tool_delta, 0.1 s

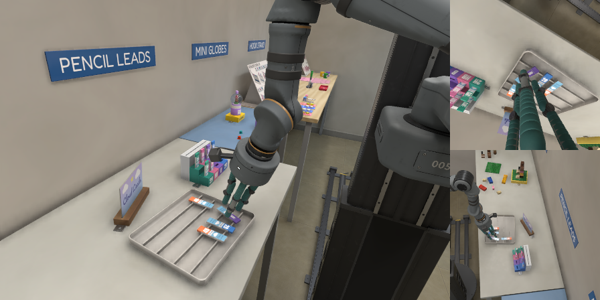R 40 424 558, -24 94 25, 64 34 -68, 30. Base. Camera 1293, 2 43 90, 100 -5 0

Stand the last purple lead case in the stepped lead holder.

R500500511
